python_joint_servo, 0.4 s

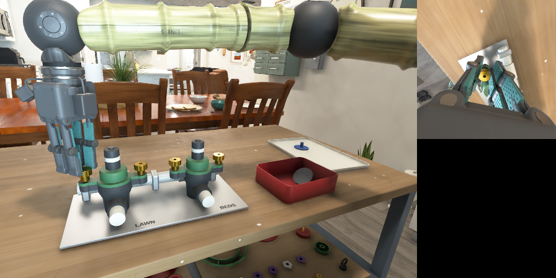R joints 98 -14 83 65 101 85 40, 695 402 918, -1 1 -100, 62 -79 -1, 23. Torso joints 568. Camera 221 424 1105, 79 -53 -31, -55 -83 4
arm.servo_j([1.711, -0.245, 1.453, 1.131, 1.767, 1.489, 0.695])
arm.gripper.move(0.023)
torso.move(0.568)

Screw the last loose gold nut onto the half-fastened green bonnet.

arm.servo_j([1.767, -0.231, 1.379, 1.157, 1.845, 1.435, 1.527])
arm.gripper.move(0.019)
torso.move(0.567)
